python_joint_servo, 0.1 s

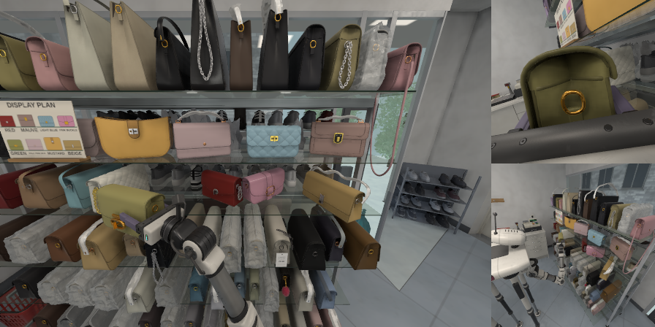R joints 18 41 -40 128 -125 49 0, 688 316 1223, 40 90 17, 91 -41 0, 75. Torso joints 660. Base. Head 0 17. Camera 264 1 1497, 96 0 -30, 0 -100 0
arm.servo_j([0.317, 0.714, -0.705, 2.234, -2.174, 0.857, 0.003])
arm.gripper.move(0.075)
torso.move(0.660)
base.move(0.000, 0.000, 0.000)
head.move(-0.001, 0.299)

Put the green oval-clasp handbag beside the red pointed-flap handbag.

arm.servo_j([0.308, 0.777, -0.694, 2.079, -2.072, 0.786, -0.107])
arm.gripper.move(0.065)
